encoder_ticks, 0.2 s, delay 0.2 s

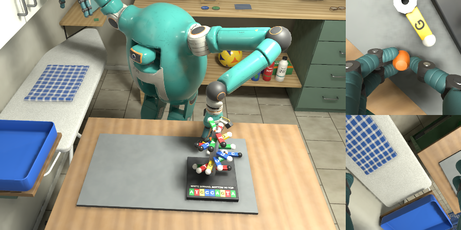R joints -9 147 64 89 -34 108 139, 313 -201 459, 0 0 -100, 0 100 0, 126, tips 0 -75 146, 12 74 147, -12 74 147. L joints 91 116 -100 129 -87 64 20, 288 438 60, 0 0 -100, 99 -17 0, 11, tips 0 15 145, 12 -14 146, -12 -13 146. Torso joints 468. Base. Camera 1139 822 949, -64 -43 -64, -56 83 0
1947,3716,2777,3064,1657,3276,3633,126,0,-75,146,12,74,147,-12,74,147,3081,3371,914,3520,1062,2779,2278,11,0,15,145,12,-14,146,-12,-13,146,468,0,0,2048

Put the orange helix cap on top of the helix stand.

1948,3716,2777,3064,1657,3276,3634,126,0,-75,146,12,74,147,-12,74,147,3215,3433,1001,3510,1185,2977,2236,0,0,2,139,12,-2,141,-12,-3,142,468,0,0,2048
